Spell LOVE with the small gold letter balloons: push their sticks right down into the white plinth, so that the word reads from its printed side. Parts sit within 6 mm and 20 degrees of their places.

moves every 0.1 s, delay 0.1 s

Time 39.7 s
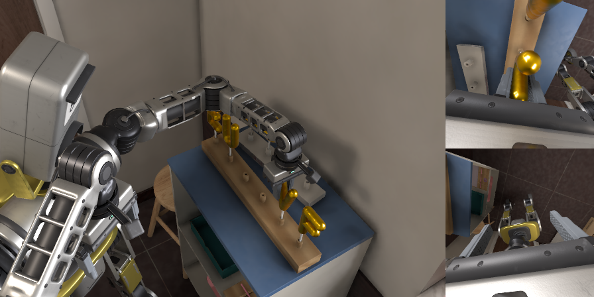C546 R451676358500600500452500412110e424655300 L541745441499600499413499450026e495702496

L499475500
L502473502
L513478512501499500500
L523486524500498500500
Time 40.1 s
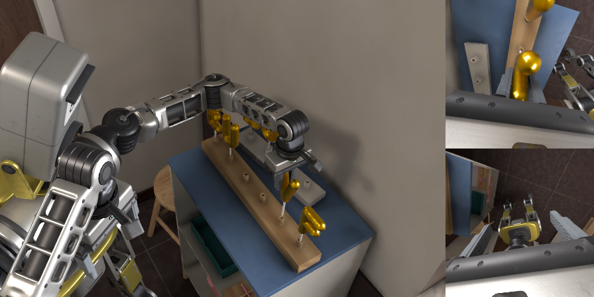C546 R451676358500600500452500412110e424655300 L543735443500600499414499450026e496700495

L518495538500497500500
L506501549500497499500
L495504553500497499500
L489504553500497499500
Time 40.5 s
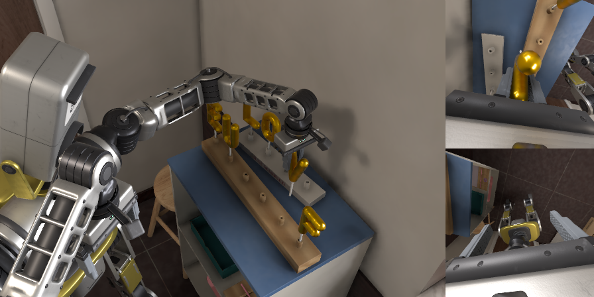C546 R451676359500600500452500412110e424655300 L547734462500600499416499446026e489697503

L489504553501497500500
L492504553500497500500
L502504551500496500500
L512504546500496500500
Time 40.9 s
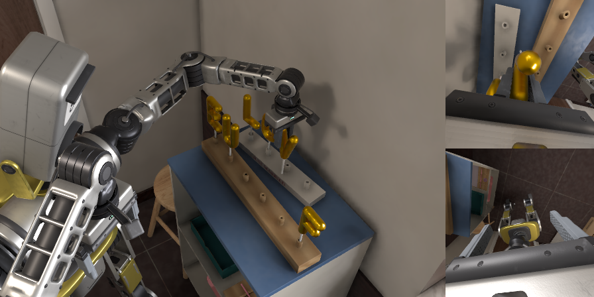C546 R451676359500600500452500412110e424655300 L544736485501600499419500442026e478691512

L516510532
L514514517501499500500
L508510507501499499500
L503504502
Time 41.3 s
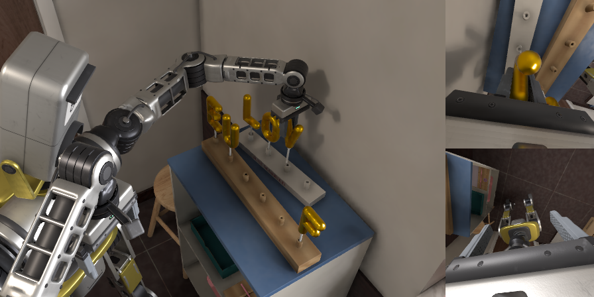C546 R451676358500600500452500412110e424655300 L550740494500600499420500440026e479693510

hold
L500500499
hold
hold
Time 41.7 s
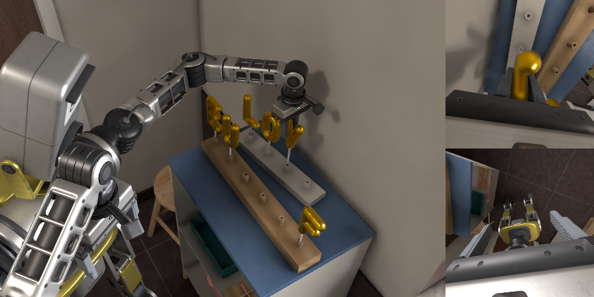C546 R451676358500600500452500412110e424655300 L550740494501600499420500440026e479693511

L500503499500500500507
L500508498
L500512498
L500513499
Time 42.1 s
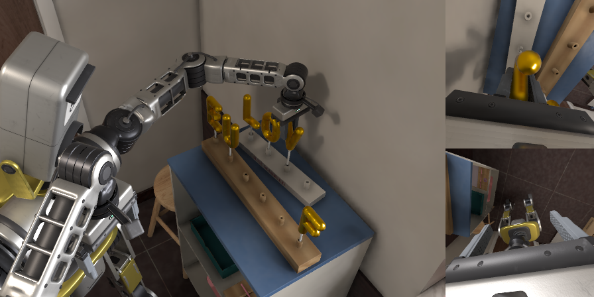C546 R451676358500600500452500412110e424655300 L550743494501600499420500439026e479693511

L500514500
L500515500
L500513500
L500510500
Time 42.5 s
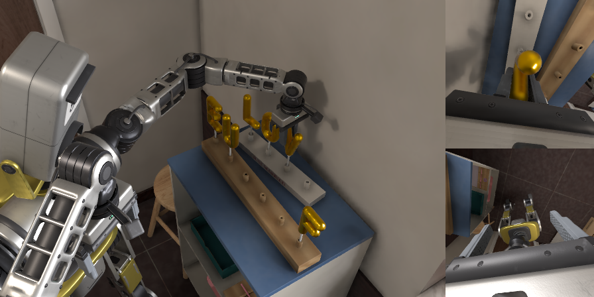C546 R451676358500600500452500412110e424655300 L550749494501600499420500439026e479693511

L500506500
hold
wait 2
L500504500500500501526
hold
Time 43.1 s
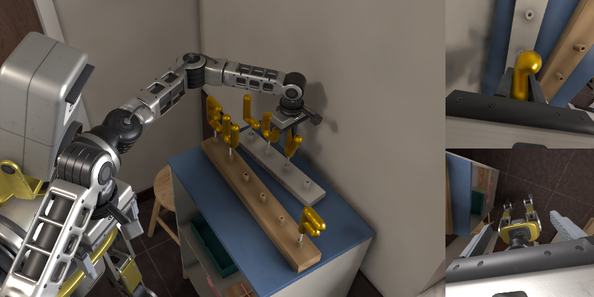C546 R451676358500600500452500412110e424655300 L550750494501600499420500439026e479693511

hold
hold
hold
hold
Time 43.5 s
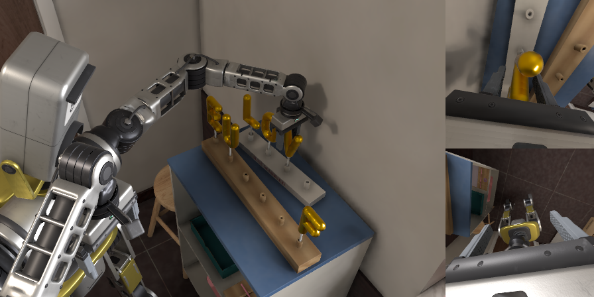C546 R451676358500600500452500412110e424655300 L550751494500600499420500439052e479694510

hold
L500485499
L500468499
L500456500
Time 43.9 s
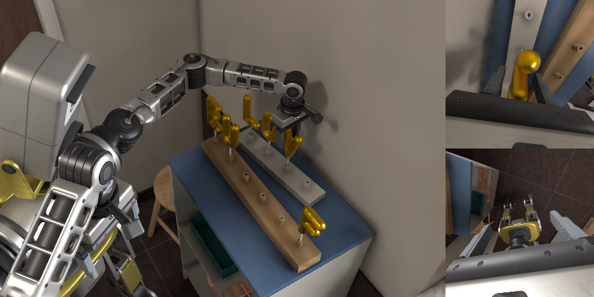C546 R451676358500600500452500412110e424655300 L550744494501600499420500439052e480693510

L497452501
L484458507
L469470515500501500500
L457484521500502500500e459483522
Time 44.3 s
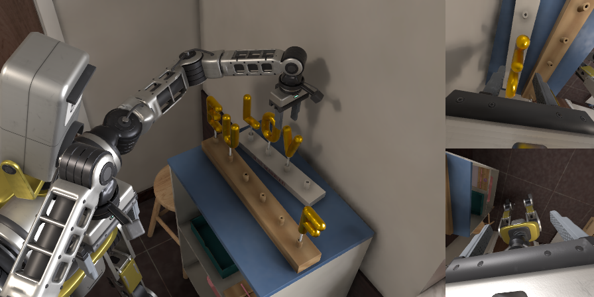C546 R451676358500600500452500412110e424655300 L544727497501600499420500440052e475689513

L452495523500503501500e452482520
L451501522500503501500e447483517
L451503523500503501500
L451502523500503501500
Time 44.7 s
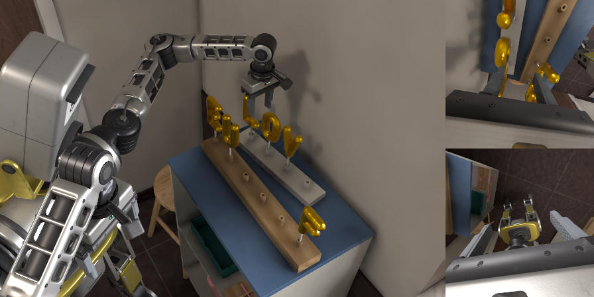C546 R451676358500600500452500412110e424655300 L523726507501600500418500443052e453682521

L451502523500503501500
L451502523500503501500
L453501522500503501500
L461501518500503501500
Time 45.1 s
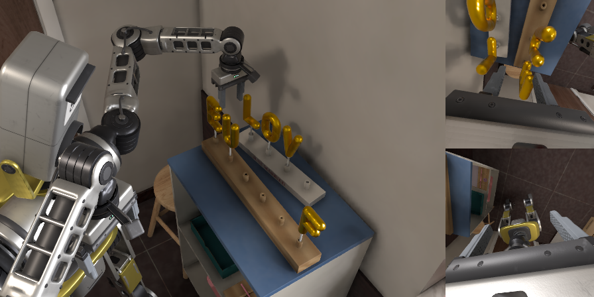C546 R451676358500600500452500412110e424655300 L502727517500600500415500447052e431678522

L472501513
L485501507
hold
hold
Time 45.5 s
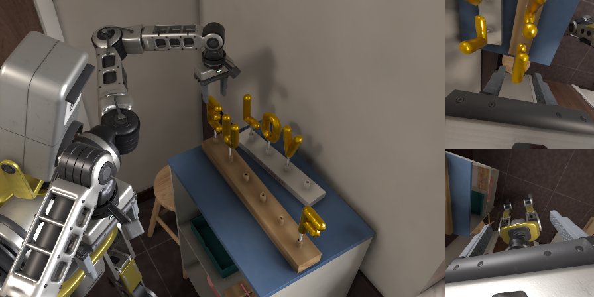C546 R451676358500600500452500412110e424655300 L494727520499600500414499449052e423678520

L500500500
L500502500
L500513501
L501525501500501500500e498508501
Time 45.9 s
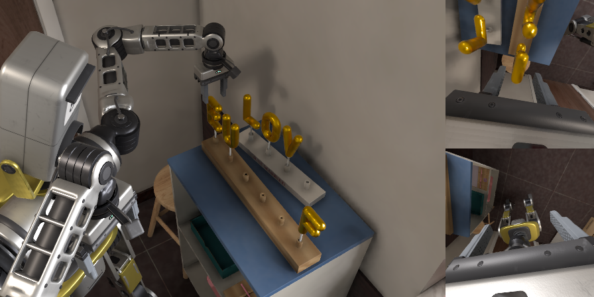C546 R451676358500600500452500412110e424655300 L494729521499600500414499448052e423678520

L501535501e499512502
L500538500500500500488
L500531500
L500520500
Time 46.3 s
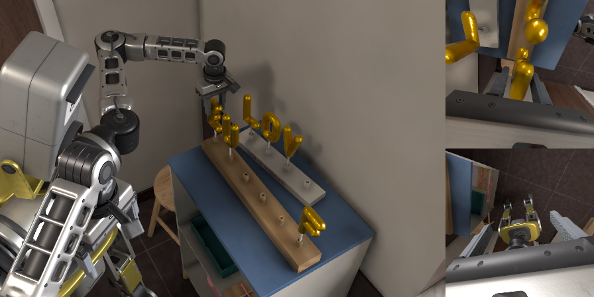C546 R451676359500600500452500412110e424655300 L494744521499600500414499449040e423682521

L500509500
L500503500
hold
L500500500500500499460
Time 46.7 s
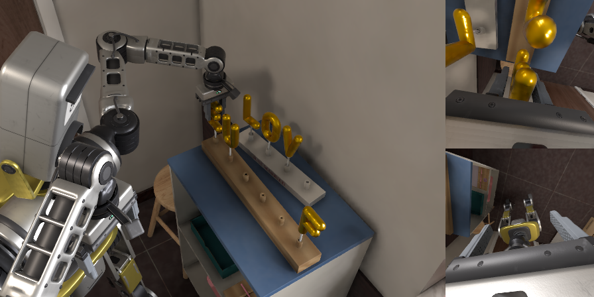C546 R451676358500600500452500412110e424655300 L494747521499600500414499449040e423682521

hold
hold
hold
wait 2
L500491500
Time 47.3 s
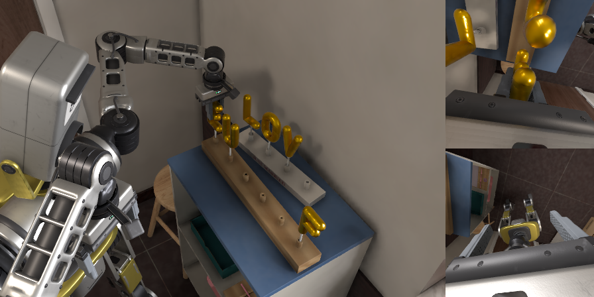C546 R451676358500600500452500412110e424655300 L494747521500600500414500449026e423683521

L500482500
L500475500
L503474501
L516478508
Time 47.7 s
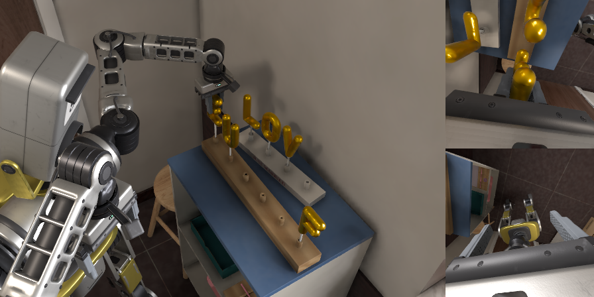C546 R451676358500600500452500412110e424655300 L495737521500600500414500449026e423680521

L530485512500499501500
L541494503500498501500
L545500489e545505503
L541502475501498500500e541509501
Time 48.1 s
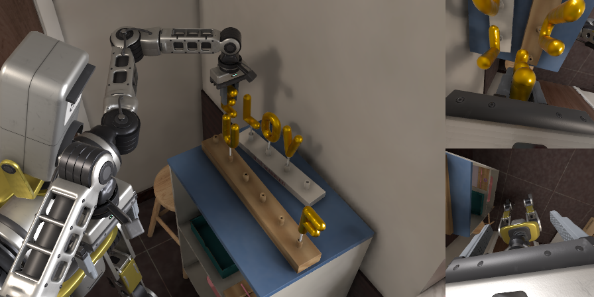C546 R451676359500600500452500412110e424655300 L511733521499600499415499448026e439681522

L536502465
L533502460501498499500
L530503458
L529503457500498500500
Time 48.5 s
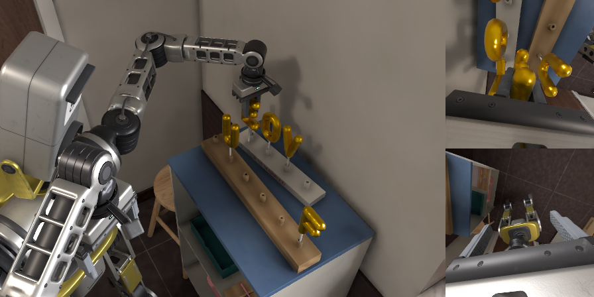C546 R451676358500600500452500412110e424655300 L525734505499600501416500445026e455684521

L530502458
L530502458500498500500
L530503458
L529503458500498500500
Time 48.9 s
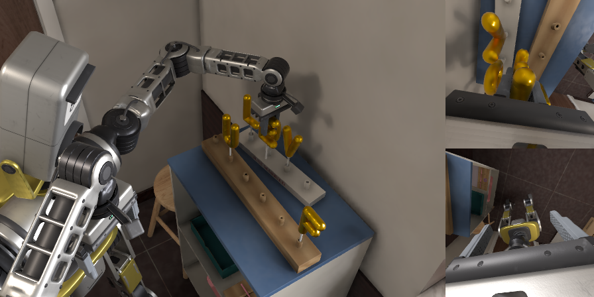C546 R451676358500600500452500412110e424655300 L538735487499600501418499443026e473689515

L530502459
L534502462500498500500
L538502469
L542502486501499499500
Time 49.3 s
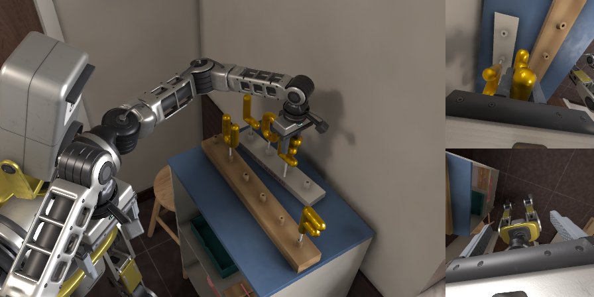C546 R451676358500600500452500412110e424655300 L552736470498600501419499441026e490696502

L543503503501498499500e528503469
L532508511e518498479
L519513511e509500489
L508510508
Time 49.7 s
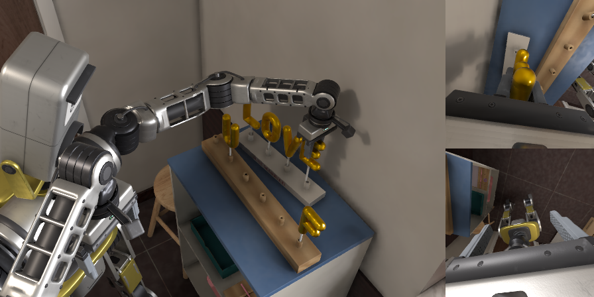C546 R451676358500600500452500412110e424654300 L566739472498600501421499439026e499697492

hold
hold
hold
L500504501500500500507
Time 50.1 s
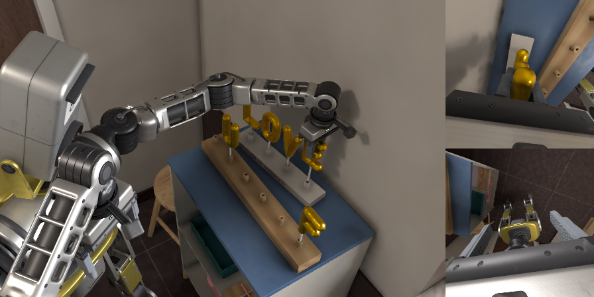C546 R451676358500600500452500412110e424655300 L566740473499600502420500439026e498697492

L500509502
L500512501
L500513500
L500514500
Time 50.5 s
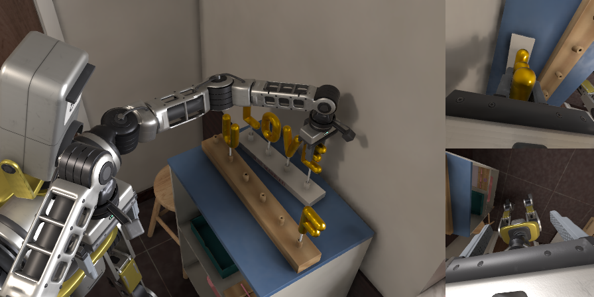C546 R451676358500600500452500412110e424655300 L566745474498600502420500439026e498699492

L500515500
L500513500
L500510500
L500506500
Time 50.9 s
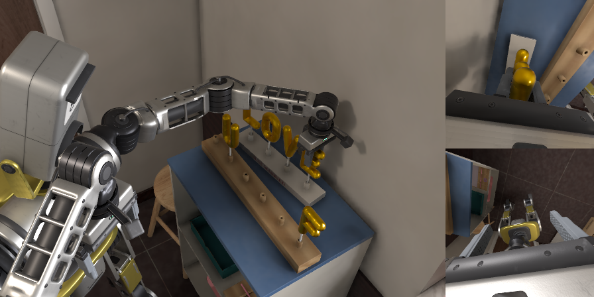C546 R451676358500600500452500412110e424655300 L566750474499600501421500439026e498700492

hold
hold
L500504501500500501526
hold
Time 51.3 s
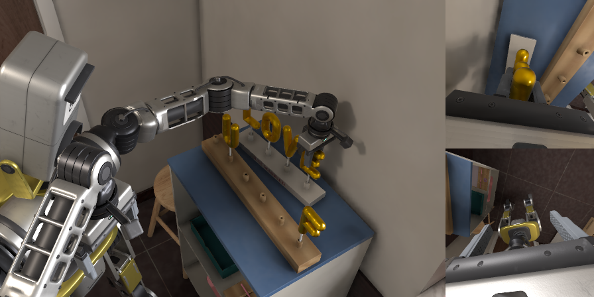C546 R451676358500600500452500412110e424655300 L566750474498600502421500439040e498700492

L501502500
hold
hold
hold
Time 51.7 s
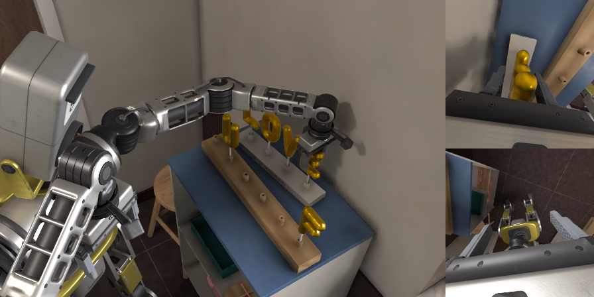C546 R451676358500600500452500412110e424655300 L566751474498600502421499439052e498700492

hold
L500487500
L500473500
L499462500
L498456499
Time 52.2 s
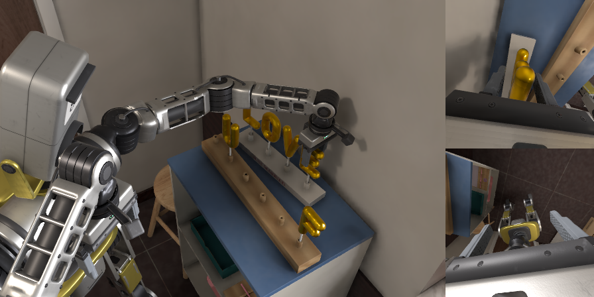C546 R451676358500600500452500412110e424655300 L566743474498600502421499439052e499698492

L494454498
L487456497
L477461496
Re500501500 L471467494e487490517
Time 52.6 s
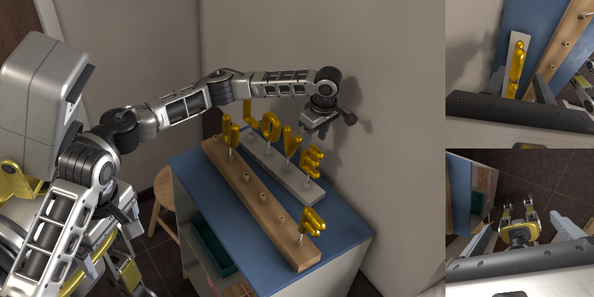C546 R451676358500600500452500412110e424655300 L562724473498600502420500439052e498693493

L473476495e485488516
L479484496e488488512
L488493497
L496498499
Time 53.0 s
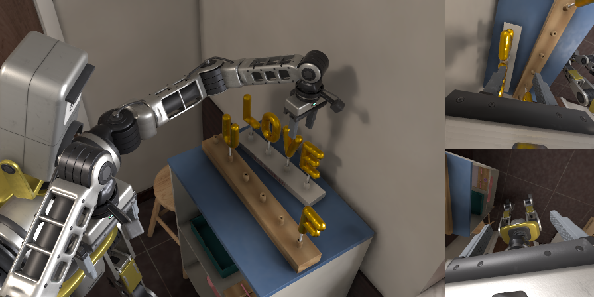C546 R451676358500600500452500412110e424655300 L552715471499600502421500439052e493689499

hold
hold
hold
hold
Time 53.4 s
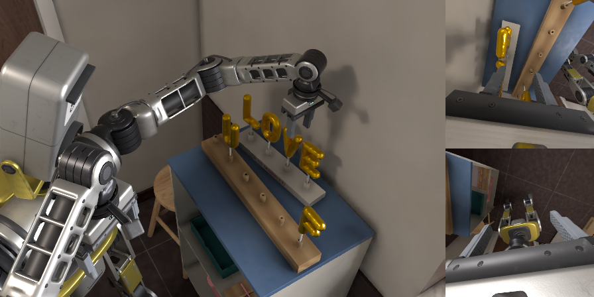C546 R451676358500600500452500412110e424655300 L552715471498600502421499439052e493689499

hold
hold
hold
hold
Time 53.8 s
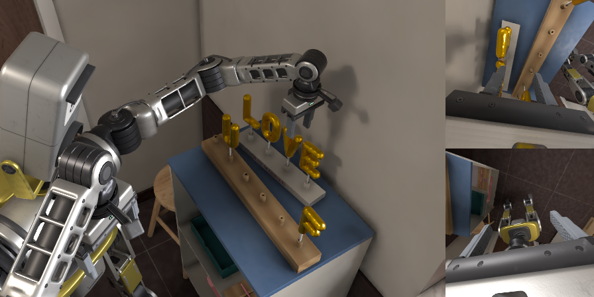C546 R451676358500600500452500412110e424655300 L552715471498600502421499439052e493689499

hold
hold
hold
hold
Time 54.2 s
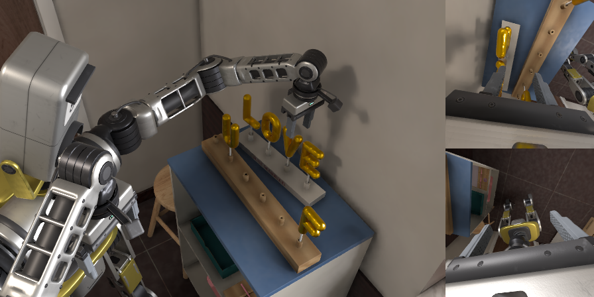C546 R451676358500600500452500412110e424655300 L552715471498600502421499439052e493689499

done
